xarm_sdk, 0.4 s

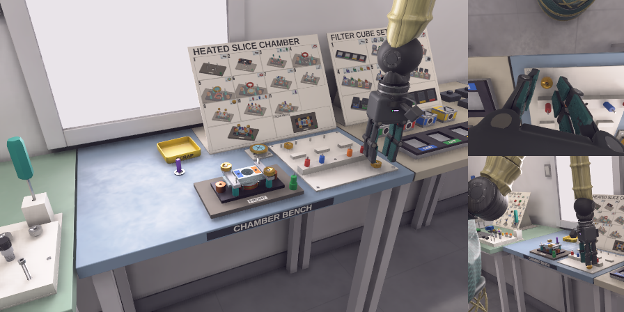R 350 -520 45, 0 -1 -100, 84 54 -1, 36. Base. Camera 298 285 440, 44 -76 -48, -87 -49 -2
arm.set_servo_cartesian([350.3, -519.7, 44.6, -179.6, 0.2, 122.5])
arm.set_gripper_position(275)
base.move(0.0, 0.0, 0.0)

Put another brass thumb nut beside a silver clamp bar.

arm.set_servo_cartesian([352.9, -520.9, 22.7, -180.2, 0.3, 122.5])
